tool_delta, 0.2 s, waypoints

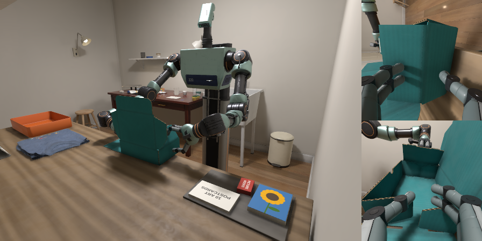R -249 353 929, 81 20 -55, -52 -20 -83, 26, tips 0 -20 144, 12 24 146, -12 23 146. L -50 344 801, -73 49 47, 41 87 -26, 59, tips 0 39 146, 12 -38 146, -12 -37 147. Base. Camera 1230, -1 29 96, 100 2 0

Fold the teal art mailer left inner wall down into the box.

R496498500500500501506t500495501i500500500m500500500 L500501518481500500501i500500500m500499500 B500500500
